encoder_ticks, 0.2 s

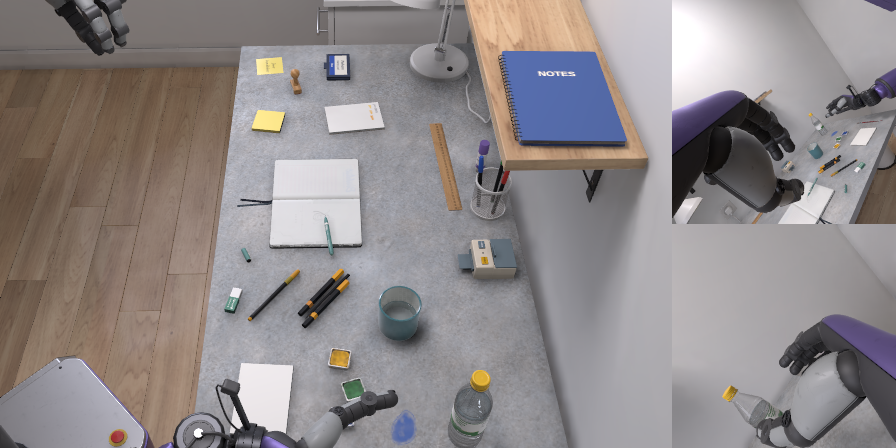R joints -27 25 11 118 -57 -56 173, 561 -794 898, 96 -27 -10, -27 -96 0, 107, tips 27 15 218, 37 149 219, 7 149 219, -22 150 213, -48 153 191. L joints 43 26 -15 109 95 -83 -34, 663 122 1167, 5 -53 -85, -7 84 -53, 51, tips 26 -43 218, 42 -121 219, 11 -121 219, -17 -70 115, -38 -68 104. Torso joints 509. Camera 137 -1058 1995, 46 46 -76, 70 -71 -1
1735,2333,2173,3389,1395,1415,4022,107,27,15,218,37,149,219,7,149,219,-22,150,213,-48,153,191,2535,2345,1874,3284,3126,1109,1664,51,26,-43,218,42,-121,219,11,-121,219,-17,-70,115,-38,-68,104,509

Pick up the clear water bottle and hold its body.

1735,2333,2173,3389,1396,1415,4021,107,27,15,218,37,149,219,7,148,219,-22,150,213,-48,154,191,2535,2345,1873,3283,3126,1109,1664,51,26,-43,218,42,-121,219,11,-121,219,-17,-71,116,-37,-68,105,509
